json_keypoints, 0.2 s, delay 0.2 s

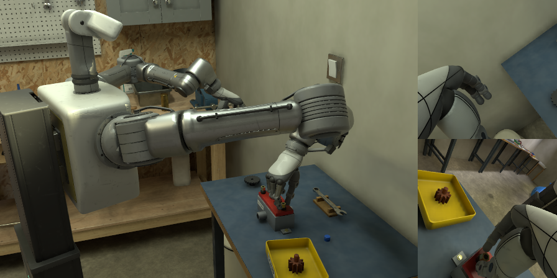R 483 -280 84, 0 1 -100, -100 -9 0, 7, tips 16 34 134, 17 68 135, 7 47 74, -11 44 65. L 603 128 182, 0 0 -100, -95 31 0, 69, tips 12 -8 134, 25 -93 136, 7 -93 135, -11 -43 71. Base. Camera -232 -1016 692, 50 78 -37, 83 -55 -4
{"right": {"points": [483.2, -281.0, 204.0, 496.6, -278.4, 84.0, 469.3, -281.0, 84.1], "thumb": [15.8, 33.7, 133.8], "index": [17.1, 67.6, 134.6], "middle": [7.4, 47.0, 73.9], "ring": [-10.6, 43.5, 65.3]}, "left": {"points": [603.0, 127.8, 302.1, 560.6, 141.3, 182.2, 644.9, 114.2, 182.0], "thumb": [11.6, -8.3, 134.2], "index": [25.4, -93.2, 135.6], "middle": [6.9, -93.0, 135.5], "ring": [-10.9, -43.5, 71.0]}, "base": [0.0, 0.0, 0.000]}

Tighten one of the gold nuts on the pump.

{"right": {"points": [483.2, -277.9, 204.9, 491.8, -270.6, 84.9, 474.7, -285.9, 84.9], "thumb": [15.9, 35.7, 134.6], "index": [16.9, 62.7, 135.5], "middle": [6.4, 47.2, 80.4], "ring": [-10.6, 43.6, 71.6]}, "left": {"points": [603.2, 128.4, 302.0, 560.6, 142.0, 182.1, 645.2, 114.7, 181.9], "thumb": [11.3, -8.5, 134.2], "index": [25.4, -93.4, 135.6], "middle": [6.8, -93.2, 135.5], "ring": [-10.9, -43.3, 70.6]}, "base": [0.1, 0.0, 0.000]}
